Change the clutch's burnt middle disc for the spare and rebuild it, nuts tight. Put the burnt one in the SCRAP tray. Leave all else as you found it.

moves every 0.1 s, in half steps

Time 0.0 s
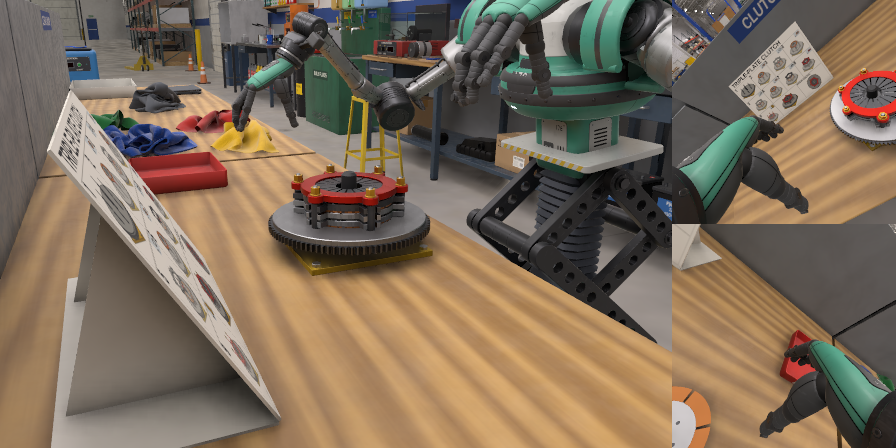C519 R464544560499600500406499466097t515488623i521606624m504606625r487607622l472604602e536544620 L554515429500600500594500535096t515512623i521394624m504394625r487393622l472396602e641520434

hold
Lm500502500
Li498500500m500519499r500511501l500502501
Li496500500m500544485r500542494l502524507
Li495500500m501556462r502564467l506554496
Lm502542456r503552448l507562468
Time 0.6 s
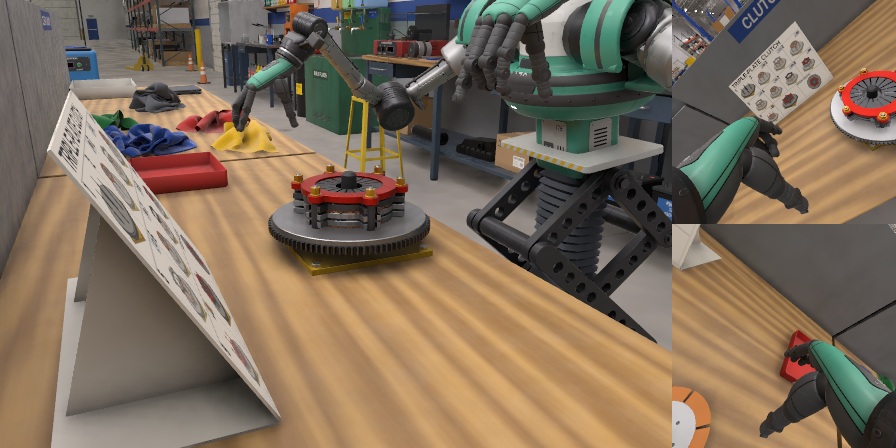C519 R464544560499600500406499466097t515488623i521606624m504606625r487607622l472604602e536544620 L554515429500600500594500535076t515512623i517395624m505447600r488449604l476436606e641520434

Li498500500m502518468r502524453l504538454
Lm501504487l502512463
Lm501501494l500499483
Lm500500495r500500498
Rm500498500 Lm500500496
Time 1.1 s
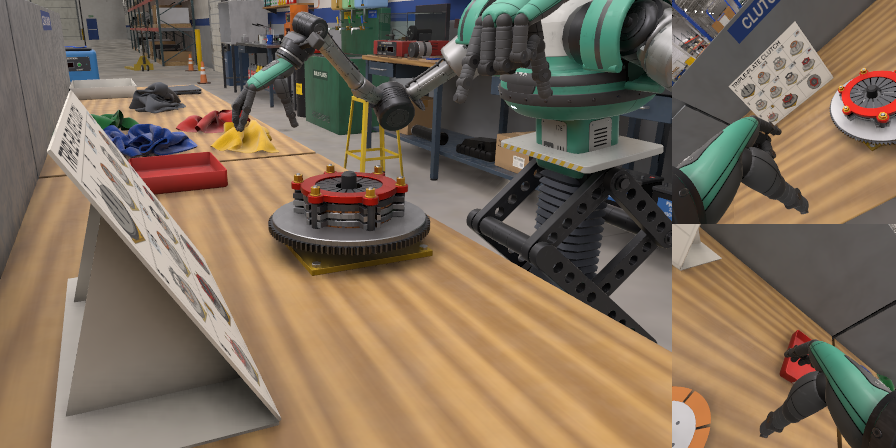C519 R464544560499600500406499466097t515488623i521606624m504606625r487607622l472604602e536544620 L554515429500600500594500535072t515512623i516394624m506456575r490460567l478461560e641520434

Ri498500500m500481499r500489501l500498501
Ri496500500m500456485r500458494l502476507
Ri495500500m502444462r502436467l506446496
Rm502458456r503448447l507438468
Ri498500500m502482468r502476456l504462454
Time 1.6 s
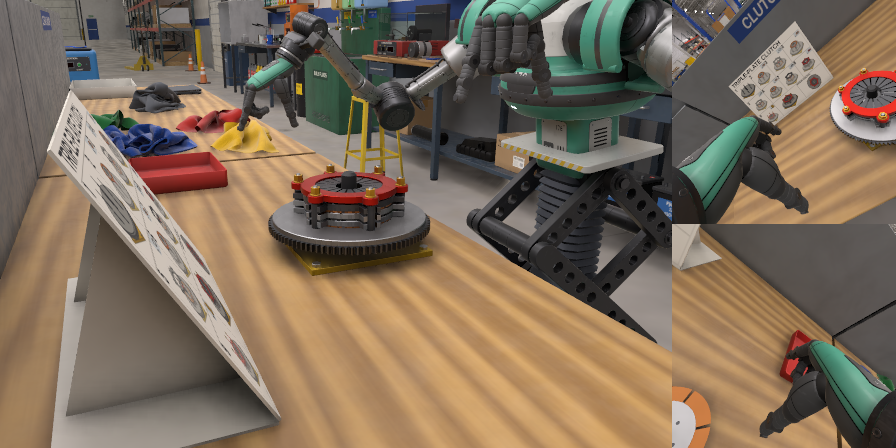C519 R464544560499600500406499466072t515488623i516604624m506545585r490540581l478541587e536544620 L554515429500600500594500535072t515512623i516394624m506456574r490460567l478461560e641520434

Rl502488462
Rm500499494l500500484
Ri500499500m500500496r500501495l501500494
R507498505500494500500t500506501i500494501 L495504516500504500500t500494501i500505501
R518496513500486500500t500511501i499489501m500500498 L486514542500508500500t500489501i500511501
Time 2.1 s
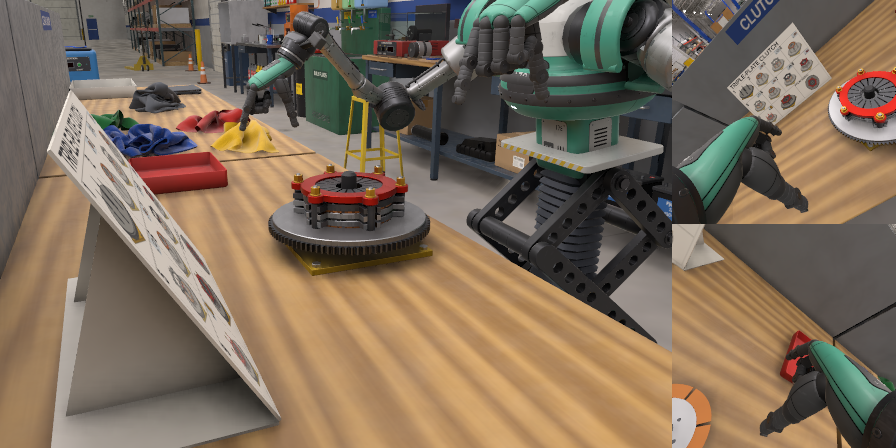C519 R465544561499600500407499463067t515491624i516601625m506544575r490540567l479539559e536544620 L553516431501600500594499533067t515509624i516398625m506456574r490460567l478461560e641520434

R530496522501476497500t500512501i499485501 L476522568501512502500t500489501i500511501
R539494529501468497500t500513500i500486500 L468528586501516502500t500487500i500512500
R543494533500466500500t500513500i500487500 L465532595500518500500t500487500i500514500
R543494533500464500500t500513500i500488500 L466534599500520500500t500487500i500513500
R545494532499464498500t500513500i500487500 L464532600501520502500t500487500i500513500
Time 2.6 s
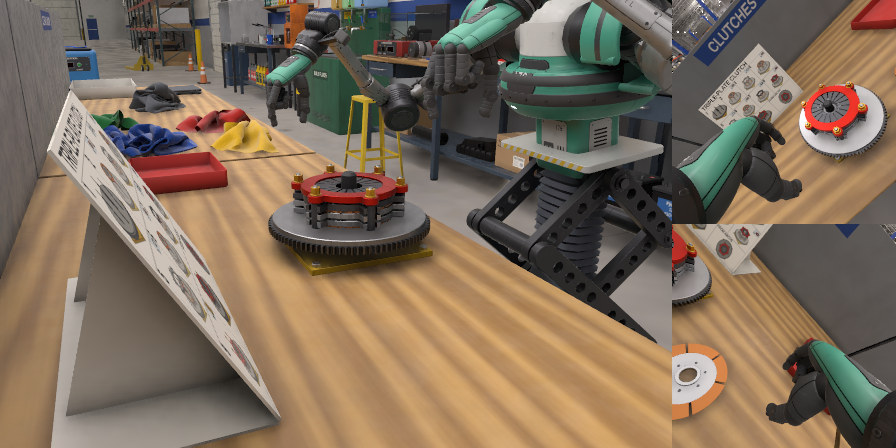C519 R476543568499600500422500438036t515511624i515579625m506544574r490540566l479539559e541546630 L544524454500600499598500518037t515489624i516419625m506456574r490460567l478461560e635522434

R545492532499464498500t500512500i500488500 L463532598501520502500t500488500i500512500
R546494534499462498500t500510500i500488500 L463534598500518500500t500490500i500512500
R546494534499462498500t500509500i500495500 L464534600502518499500t500491500i500511500
R544494535499464498500t500509500i500495500 L465532597503520501500t500491500i500504500
R543494533499464498500t500503499i500494499 L466530592501518502500t500497500i500504500
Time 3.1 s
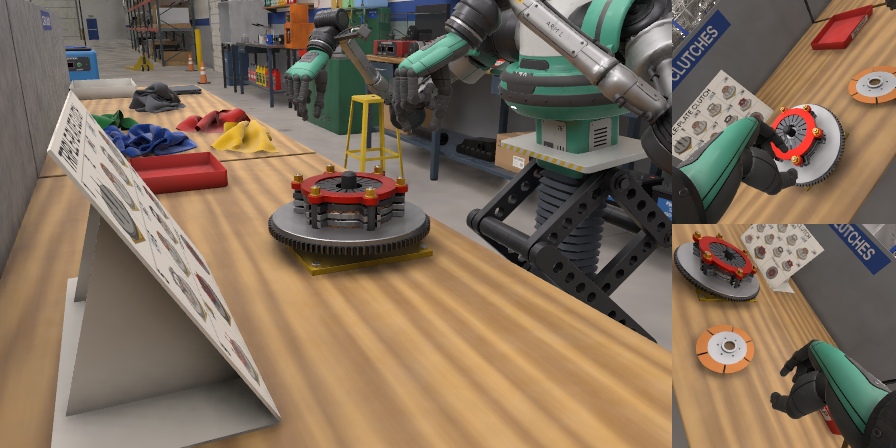C519 R488541577499600500447499415015t515526624i515567625m506543574r490540566l479539559e547547640 L534532480500600500600500501014t515474624i516433625m506456574r490460567l478461560e618530438

R544494530500464500500t501518494i503477493m500500498r500500497l500501498e519496531 L469528584501516502500t500497500
R541494530502466499500t500502500i500498500m500500501r500499500l500500501e518484540 L473524575501514502500t500497499i500505499r500499499l501500499
R538494527501470497500t501511497i502492497m500500499r500500499l500501500e517482539 L477520563501512502500t501484495i502516495m500500498r500500497l501500497
R534494525499474498500t502520493i503485493m500500497r500501498l500500498e515484535 L482518554500510500500t500497499i500502499m500500501r500500499l501500500
R529498520499476498500t500498501i499503501m500500501r500500501l500500501e513484532 L486514542500508500500t501490497i501509497m500500498r500500498l500500499
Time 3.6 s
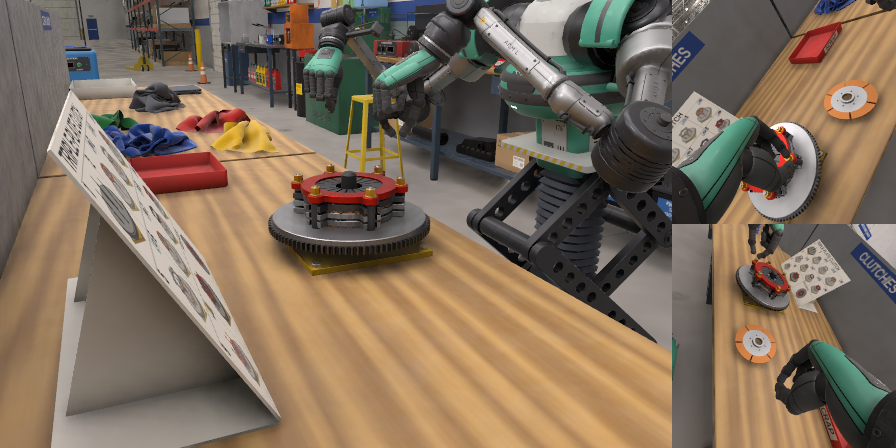C519 R498540585499600500472500404000t516541621i519551621m506544572r490541564l478539558e552544649 L527539498500600500599500489000t516465622i517443623m506456574r490460565l479461559e604535445

R524498519501480497500t499489503i498513504m500500502l500500501e511484528 L490510531500506500500t499507503i498491503m500500501r500500501l500500501
R518496515502486499500t499489504r500500502e510488518 L492504518501504502500t500499500i500501500m500500499r500499500
R515496510500490500500i498507502e508494510 L498502508t499507502i498492502m500500501r500500501
R510498506499492498500t500498501 Lm500500501r500500501
hold
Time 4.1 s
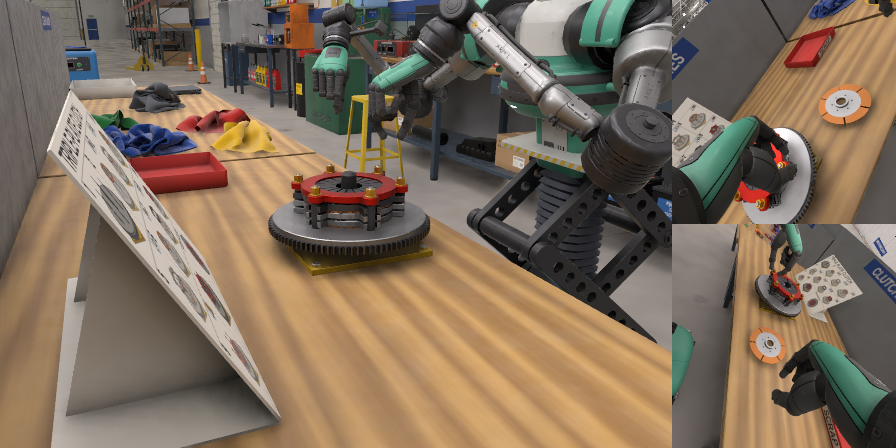C519 R502540588500600500484500401010t515530625i515564626m506544575r490540566l478539559e554542654 L526539501500600500599500487008t515470624i515437625m506456574r490460566l479461559e602536447

R500500500500500500500 Li500498501
hold
L500500500
R500498500 B503503501
B509511502
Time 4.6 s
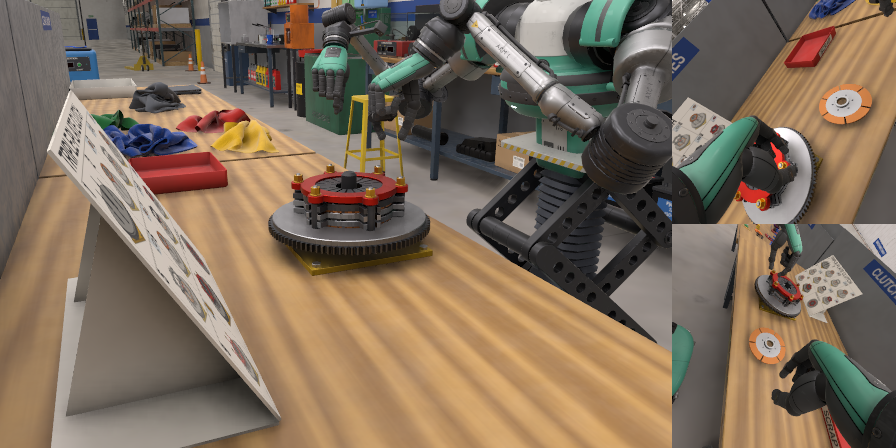C519 R502539587500600500483499401010t515530625i515564626m506544575r490540566l478539559e554542653 L526539501499600500599500487010t515471624i515436625m506456574r490460566l479461559e602536447

B517521504
B525531506
B531538507
B535542508
B535543508
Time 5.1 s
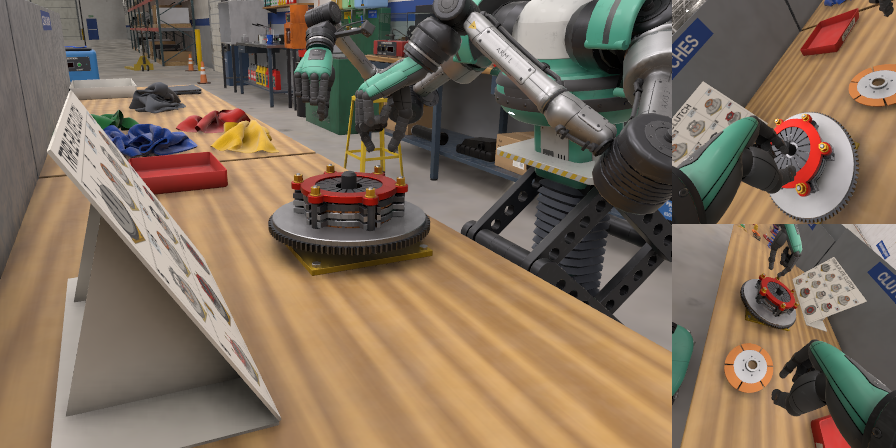C519 R493540560500600500486500401010t515529625i515564626m506544575r490540566l478539559e545542631 L519540475500600500599500490010t515471624i515436625m506456574r490460566l479461559e597536426

B533541508
B529535507
B522527505
B514517503
hold
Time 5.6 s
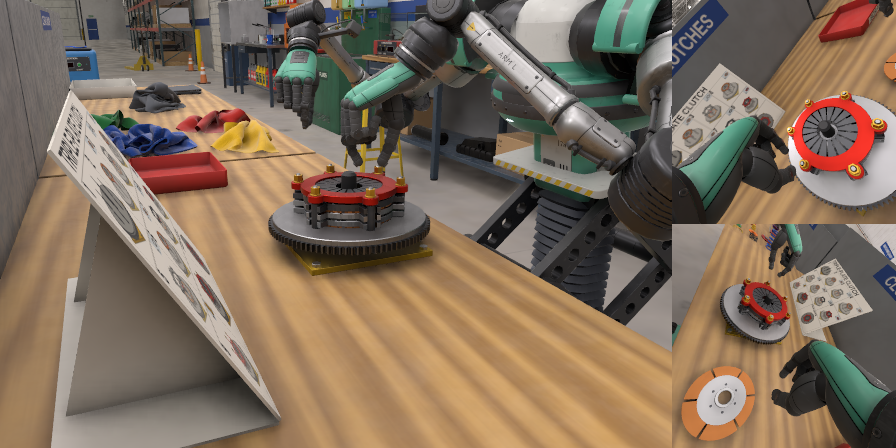C519 R487540539500600501488501401010t515529625i515564626m506544575r490540566l478539559e536542609 L515540454500600501600500492010t515471624i515436625m506456574r490460566l479461559e593536405

hold
hold
hold
hold
hold
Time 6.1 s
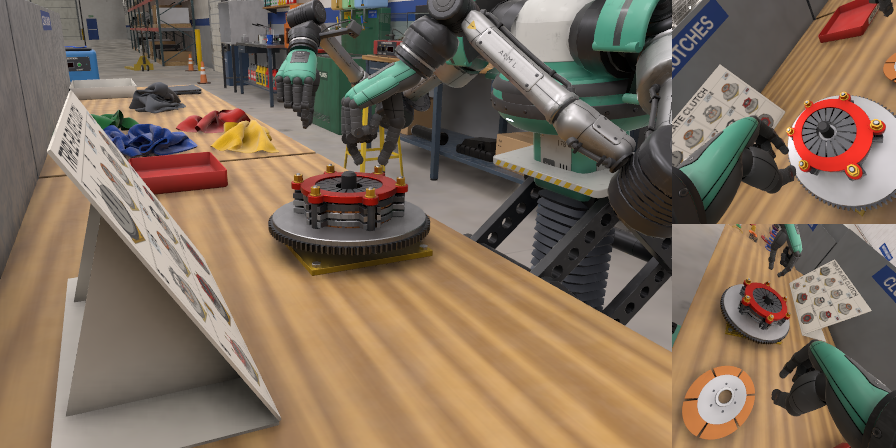C519 R487540540500600500488500401010t515529625i515564626m506544575r490540566l478539559e536542609 L515540455500600500600500492010t515471624i515436625m506456574r490460566l479461559e593536405

hold
hold
L501500502500524500500
L500504500500552500500
L499506498500574500500
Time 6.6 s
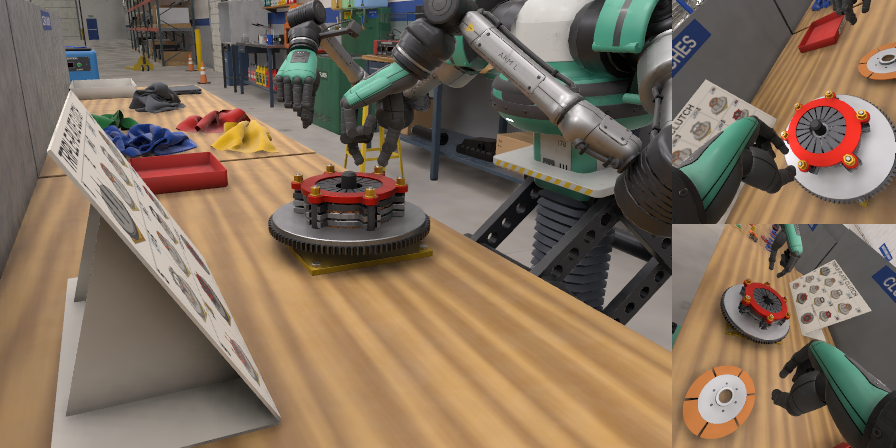C519 R487540541500600500488500401010t515529625i515564626m506544575r490540566l478539559e536542609 L515540456500600500594500467010t515471624i515436625m506456574r490460566l479461559e595536404

L498508496500586500500
L499508498500592500500
L500506500502596499500
L497506499502598499500
L497508499501598502500
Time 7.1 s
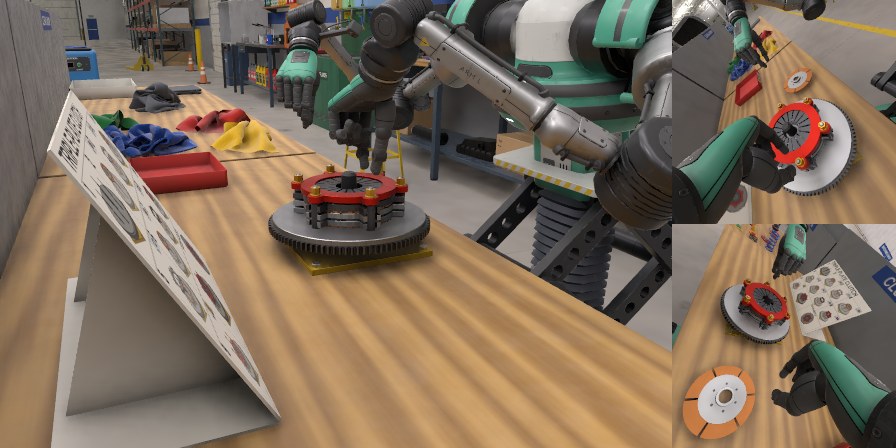C519 R487540541500600500488500401010t515529625i515564626m506544575r490540566l478539559e536542609 L515542456500600500535500406010t515471624i515436625m506456574r490460566l479461559e589535406

L500508500501596502500
L500508500500596500500e442456516
L500508500500598500500e445424503
L499508498498598501500e445410503
L499508498498596501500e446412514
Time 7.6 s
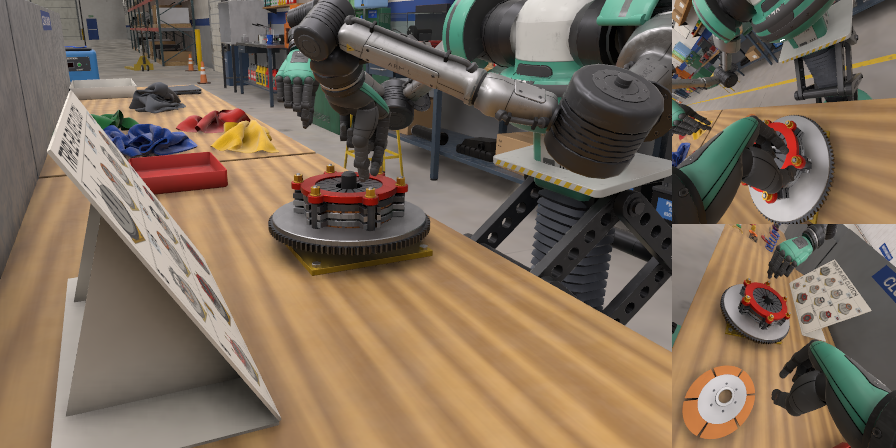C519 R487540541500600500488500401010t515529625i515564626m506544575r490540566l478539559e536542609 L515545456500600500448500414010t515471624i515436625m506456574r490460566l479461559e574521409

L499508498500594500500e449416524
L499506498500592500500e455422530
L499508498500586500500e461422533
L499508498500578500500e470422533
L501504497500568500500e478430530
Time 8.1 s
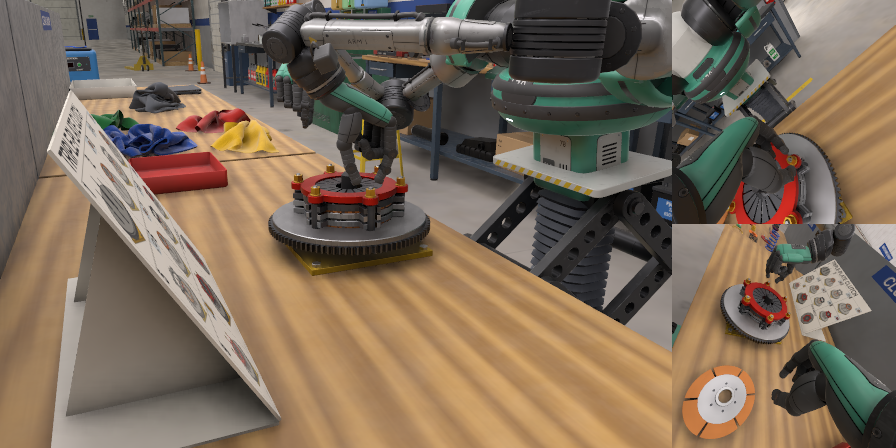C519 R487540541500600500488500401010t515529625i515564626m506544575r490540566l478539559e536542609 L514547456500600500403500476010t515471624i515436625m506456574r490460566l479461559e563499417

L502504499500558500500e485446527
L500504500500548500500e489460522
L500504500500536500500e492466518
L500502500498526501500
L500500500498514501500e499484507
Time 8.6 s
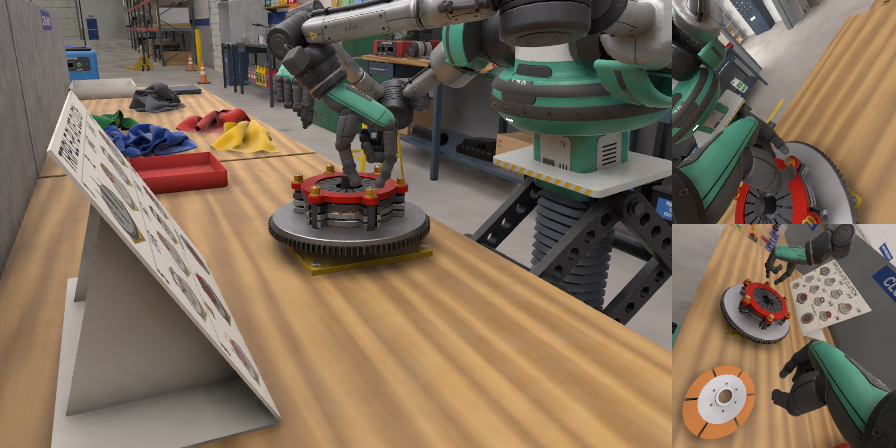C519 R487540541500600500488500401010t515529625i515564626m506544575r490540566l478539559e536542609 L514547456500600500401500512010t515471624i515436625m506456574r490460566l479461559e560489422

L502500499500506500500
hold
hold
hold
L501504502
L502510504
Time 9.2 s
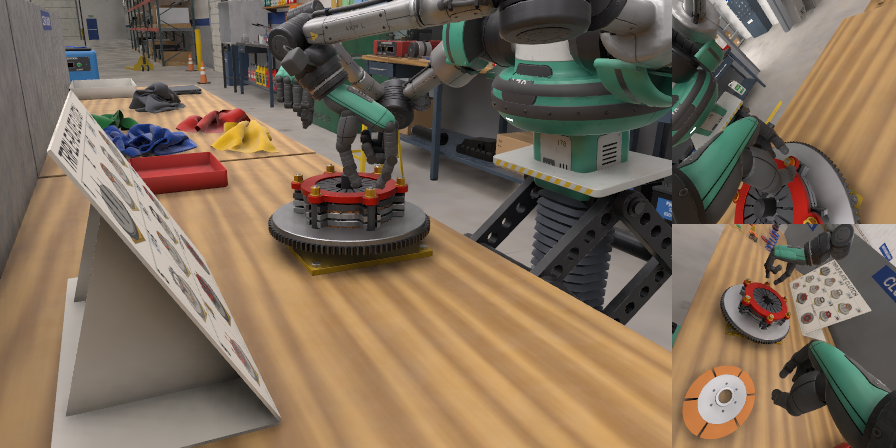C519 R487540541500600500488500401010t515529625i515564626m506544575r490540566l478539559e536542609 L514548456500600500401500513010t515471624i515436625m506456574r490460566l479461559e560488422

L502512504
L503510501
L503510501
L500510500
L500510500
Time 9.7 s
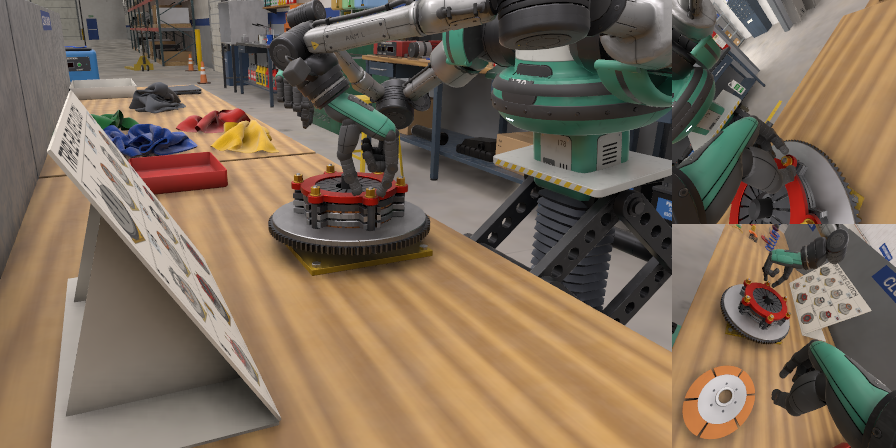C519 R487540541500600500488500401010t515529625i515564626m506544575r490540566l478539559e536542609 L515551456500600500401500513010t515471624i515436625m506456574r490460566l479461559e560490422

L500508500
L502508499
L502500499
Lt500500501
hold
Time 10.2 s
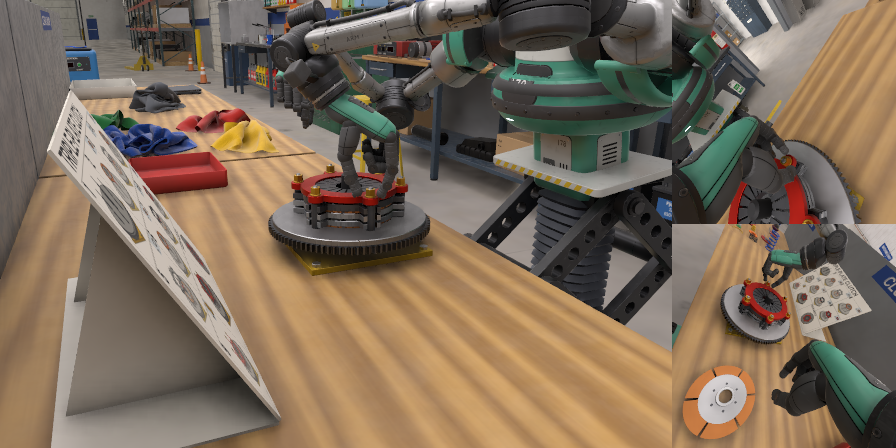C519 R487540541500600500488500401010t515529625i515564626m506544575r490540566l478539559e536542609 L515551456500600500401500513010t515471624i515436625m506456574r490460566l479461559e560490422

hold
L500500500
hold
L501500502t500494500i500505500
L504500507500498500500
L505500509t500493500i500506500
Lt500494500i501506500
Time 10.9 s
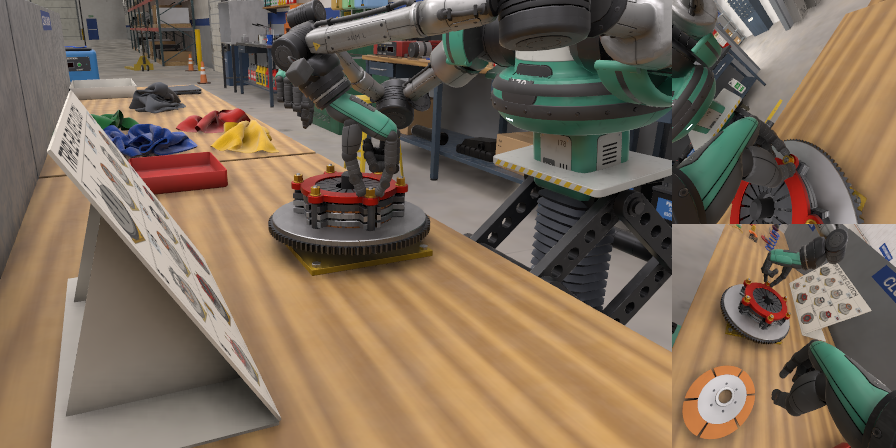C519 R487540541500600500488500401010t515529625i515564626m506544575r490540566l478539559e536542609 L515551457500600500401500512003t515466625i516441626m506456574r490460566l479461559e560490422

L501500502500498500500t500496499i501503499
L501500502500496500500t500491497i501507497m500500498r500500499l500500499
L501502502502492499500t501486494i502512495m500500497r500500497l501500497
L500500500502484499500t501484494i502514495m500500497
L500500500500472500500m500500497r500500497
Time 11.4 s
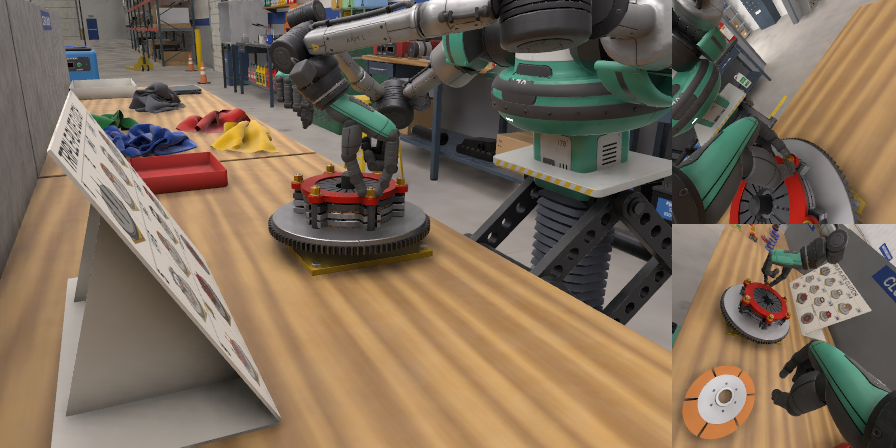C519 R487540541500600500488500401010t515529625i515564626m506544575r490540566l478539559e536542609 L515551457500600500400500503001t515465624i516442625m506456572r490460563l479461557e560491422

L500498500500462500500i502514495m500500497r500500497l501500498
L501498502500450500500m500500497l500500498e513502482
L498500501500436500500m500500497r500500497l500500498
L498498501500420500500m500500497r500500497l500500498e532502462
L500498500501406502500
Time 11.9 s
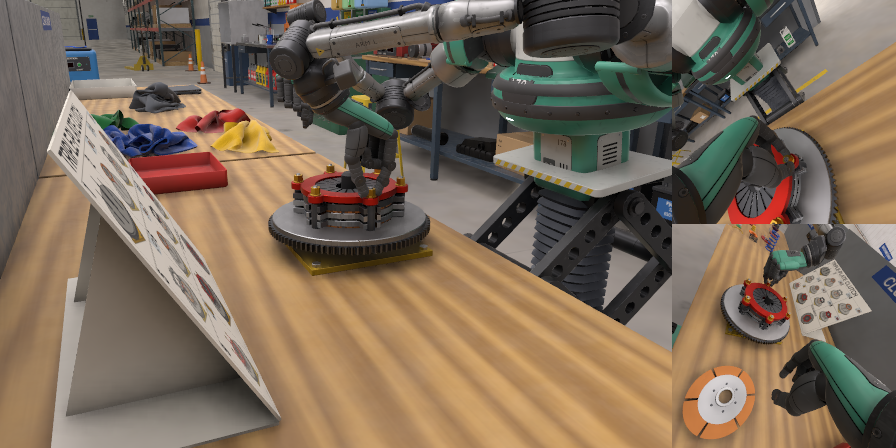C519 R487539541500600500488500401010t515529625i515564626m506544575r490540566l478539559e536542609 L515551457500600499415500447001t515464624i516442625m507456567r490460559l479461554e565492415

L500498500501396502500m500500497r500499498l500499498e558496440
L498498501503394501500
L497498499503396501500e577490441
L497498499503396501500m500499498r500499499l500499499
L497498499500398500500
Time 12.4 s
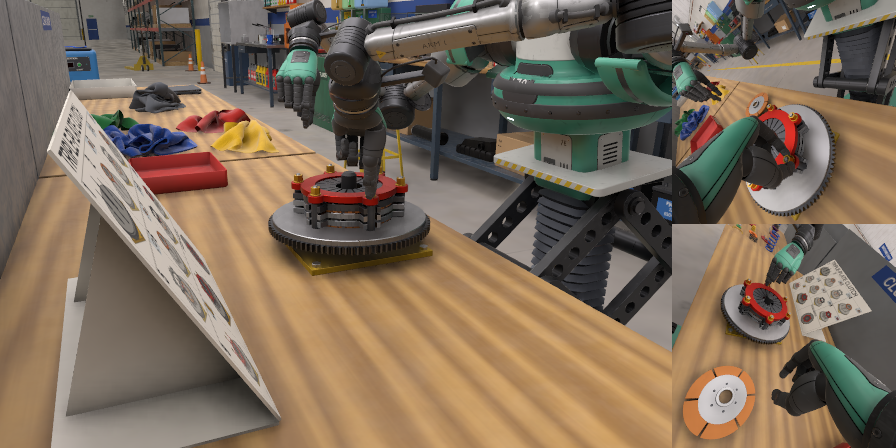C519 R487540541500600500488500401010t515529625i515564626m506544575r490540566l478539559e536542609 L515551457500600500495500400001t515464624i516442625m507455564r490459557l478459552e583490401

L497498499500402500500e576478465
L498498501501408502500m500500499r499499499l500499499
Re501498502 L500498500501414502500e554464486
L500498500501420502500
L498498501503424501500r500498499
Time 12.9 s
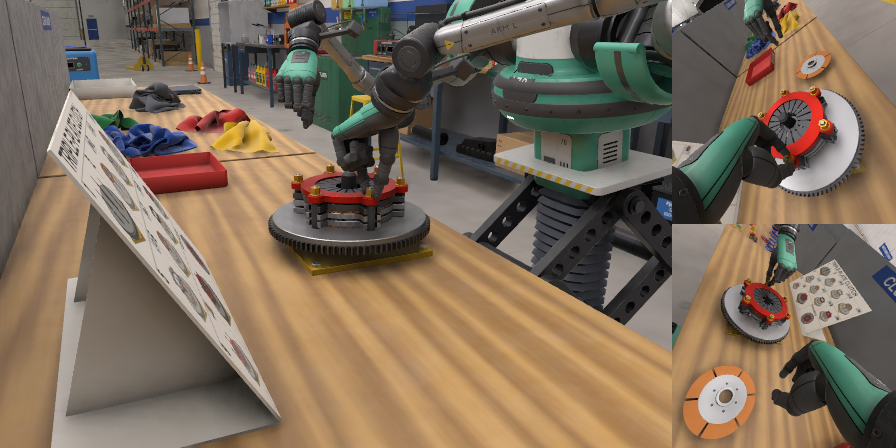C519 R487540541500600500488500401010t515529625i515564626m506544575r490540566l478539559e537541609 L515551457500600499568500427001t515465624i516442625m507455563r490458556l478458551e598483395

L500498500502428499500e519476501
L501498502501430497500e509492500
L501498502499432498500
L500498500499430498500
L502498499499428498500
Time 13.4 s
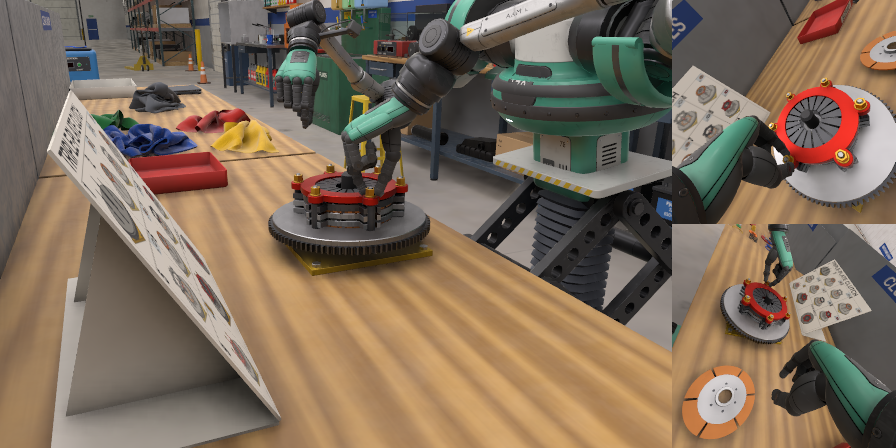C519 R487540541500600500488500401010t515529625i515564626m506544575r490540566l478539559e536542609 L515551457500600500599500483001t514465624i516442625m507455563r490457556l478458551e599478396

L502500499497424499500
L502500499497418499500e444480531
L502500499499412498500
L502500499499408498500e425478551
L502500499499404498500
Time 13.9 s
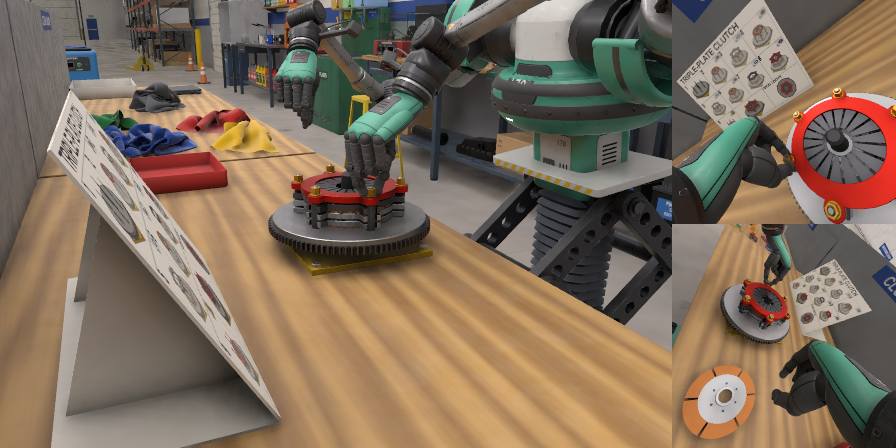C519 R487540541500600500488500401010t515529625i515564626m506544575r490540566l478539559e536542609 L515551457500600500582500558001t515464624i516442625m507455563r490457556l478458551e585474404

L502500499499398498500e421488564
L501500497499396498500
L501500497496396497500e434498566
L501500497499394498500
L501500497499394498500e453508556
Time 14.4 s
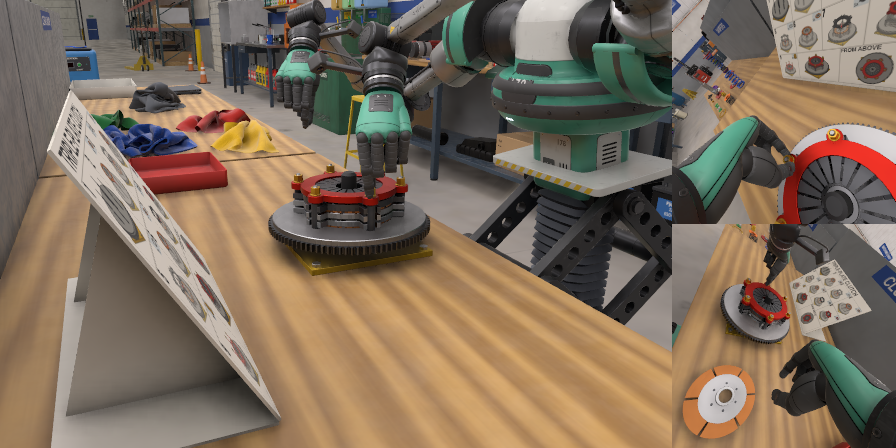C519 R487540541500600500488500401010t515529625i515564626m506544575r490540566l478539559e536542609 L515551457500600501499499600001t515465624i516442625m507455563r490457556l478458551e567473420

L503500496499394498500e465492556
L504498498499418498500
L502498499500458500500e490496519
hold
hold
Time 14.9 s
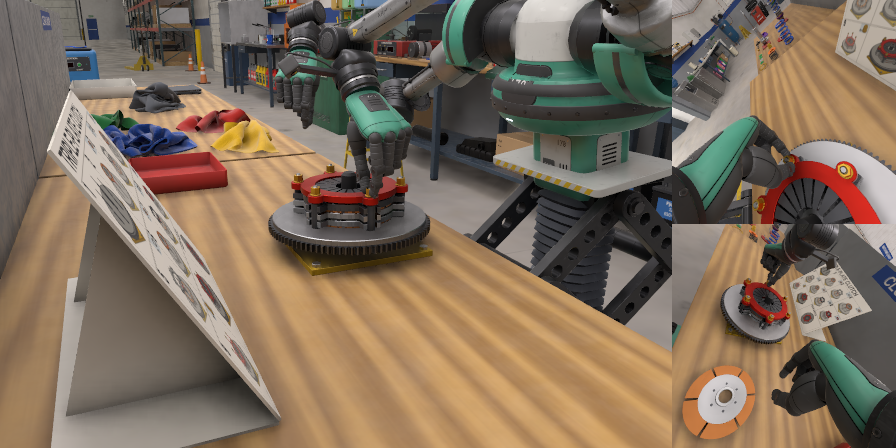C519 R487540541500600500488500401010t515529625i515564626m506544575r490540566l478539559e536542609 L515551457500600500453500588002t515465624i516443625m507455563r490457556l478458551e562473428

hold
L500500500t501492498i501506498
L498500501500506500500t500501500i500501500
L499498503500516500500i500499500
L501500502501528502500t500502500i500499500
L501500502501560502500t500502500i500499500
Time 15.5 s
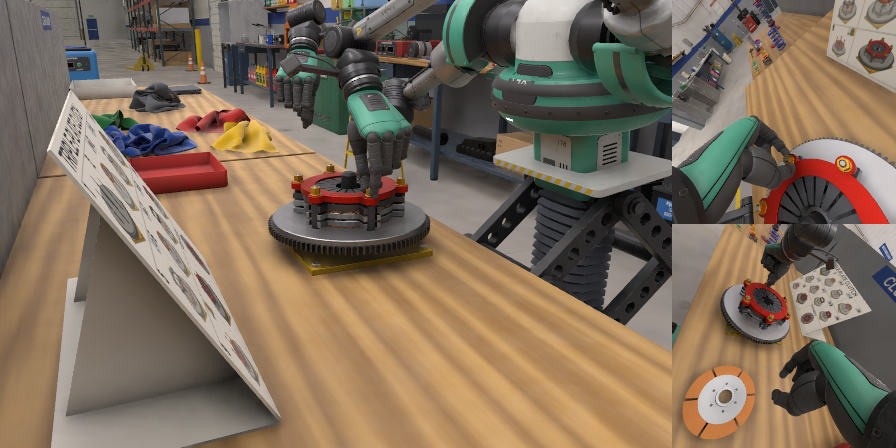C519 R487540541500600500488500401010t515529625i515564626m506544575r490540566l478539559e536542609 L515551457500600500463500593004t515467625i516440626m507455563r490457556l478458551e562472428

L500500500500590500500t500503500i500498500e532474471
L502498499500604500500t500504500i499497499
L503500501500608500500e553478450
L503500501501608502500m500500502r500501502l500501501
L502500499501606502500m500501505r500502504l500502504e570494436
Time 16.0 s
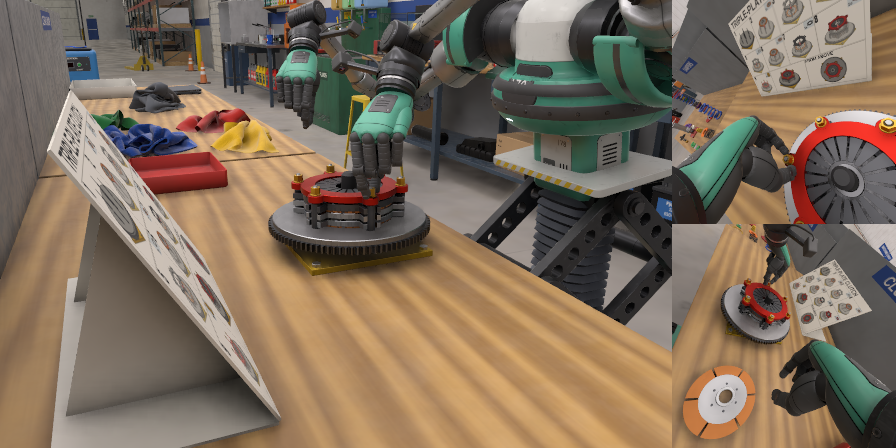C519 R487540541500600500488500401010t515529625i515564626m506544575r490540566l478539559e536542609 L515551457500600500551500586010t515471624i515437625m507455563r490457556l478458551e574467417

L500498500503604501500m500500504r500501503l500501503
L500498500503604501500t499500500m500499503r500500503l500500503e581514435
L500498500502602504500t500499500i500500501m500500502r500500502l501500502e582540430
L500498500502598504500m500500502l500500503
L499500498501590502500m500502505r500500502l500500502e560554451
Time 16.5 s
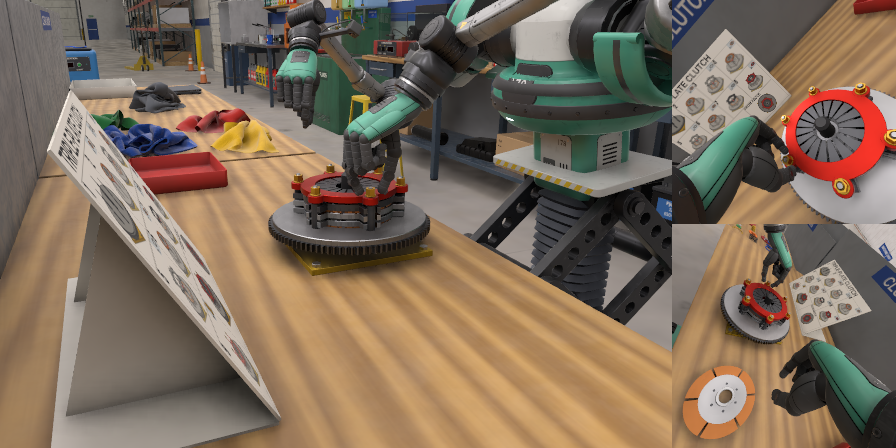C519 R487539541500600500488500401010t515529625i515564626m506544575r490540566l478539559e536542609 L515551457500600499600500509010t515470625i515436626m507455568r490458561l478460556e594473400

L499500498503586501500r500500502l500500502
L496500497503580501500m499501504
L495498498504574503500r500500502l501500501e516532484
L495498498502572504500m500499502r500500502l501500501e504560482
L496500497501578502500e492576486
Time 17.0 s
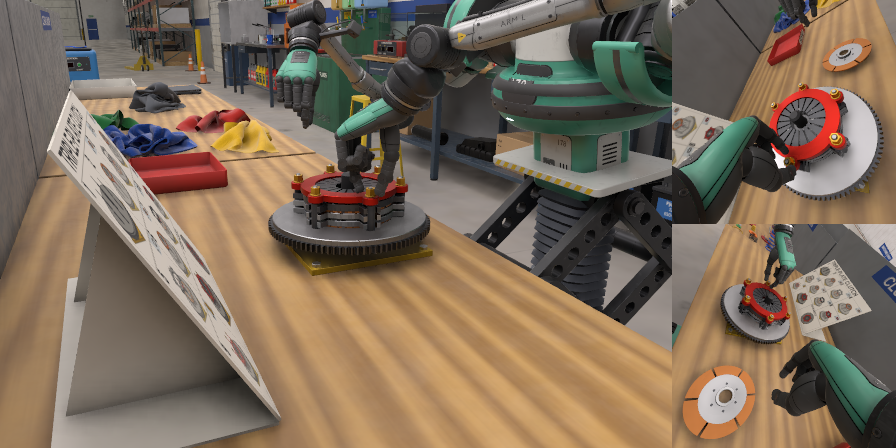C519 R487540541500600500488500401010t515529625i515564626m506544575r490540566l478539559e536542609 L514551458500600499580500440009t515471625i515436626m506457573r490458564l478460558e600484394

Re499500498 L498500496500582500500r500501501l500501501
L499500498502590499500r500501501
L500504500502598499500l500501501
L496498502500604500500r500501501
L499500503500606500500e420512542
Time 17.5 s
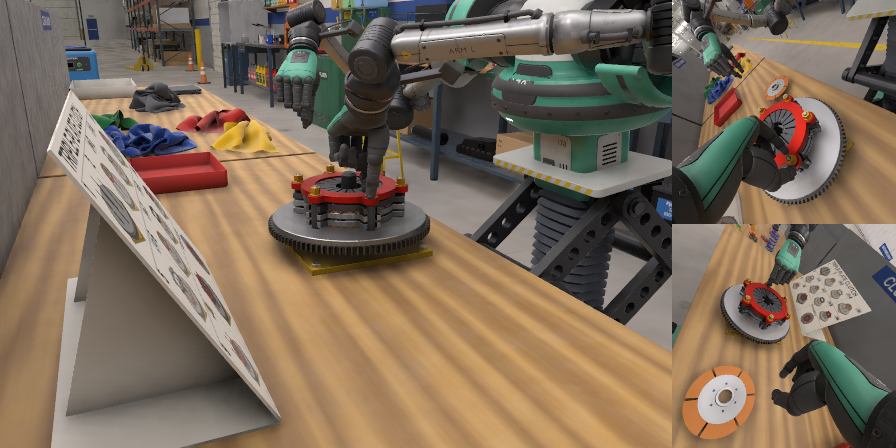C519 R487540541500600500488500401010t515529625i515564626m506544575r490540566l478539559e536542609 L514551457500600500507500400009t515470625i515436626m507456574r490459565l478461559e588496397

L501500502500606500500
L501500502498606501500
L501502502497608499500e421494564
L501500502497608499500
L500500500497608499500e440486565
